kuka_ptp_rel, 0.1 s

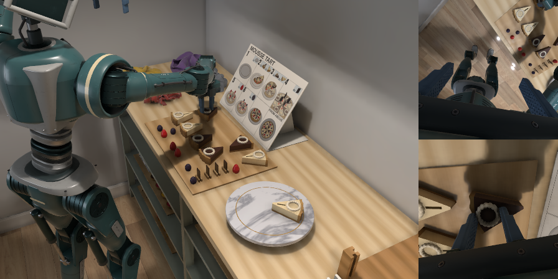R joints 74 26 -87 48 -98 78 141, 602 -253 50, -1 0 -100, 87 -49 -1, 38. L joints 150 5 -109 75 -30 98 -117, 352 -18 520, 0 0 -100, 0 -100 0, 110. Torso joints 487. Base. Camera -751 -914 928, 74 36 -57, 43 -90 0

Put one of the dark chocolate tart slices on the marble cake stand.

R: PTP_REL {A1 0.79, A2 1.32, A3 0.13, A4 2.24, A5 0.11, A6 0.97, A7 0.61}
R: GRIP(37.6)
L: PTP_REL {A1 0.06, A2 0.01, A3 0.03, A4 0.06, A5 0.03, A6 -0.01, A7 0.05}
